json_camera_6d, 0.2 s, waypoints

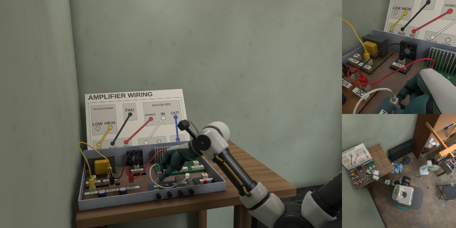R -27 199 908, -52 85 -7, -44 -20 88, 0, tips 20 38 124, 16 60 125, 7 45 63, -10 43 56, -22 42 51. Base. Camera 440, -2 -97 -22
{"arm": {"position": [-0.027, 0.199, 0.908], "rotation": [-0.733, -0.488, -0.475, -0.436, -0.200, 0.878], "gripper": 0.000, "thumb": [0.020, 0.038, 0.124], "index": [0.016, 0.060, 0.125], "middle": [0.007, 0.045, 0.063], "ring": [-0.010, 0.043, 0.056], "little": [-0.022, 0.042, 0.051]}, "base": [0.000, 0.000, 0.000]}

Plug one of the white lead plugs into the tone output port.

{"arm": {"position": [-0.023, 0.193, 0.912], "rotation": [-0.739, -0.482, -0.470, -0.439, -0.184, 0.879], "gripper": 0.009, "thumb": [0.019, 0.030, 0.124], "index": [0.016, 0.066, 0.125], "middle": [0.007, 0.045, 0.065], "ring": [-0.010, 0.042, 0.058], "little": [-0.022, 0.041, 0.052]}, "base": [0.000, 0.000, 0.000]}
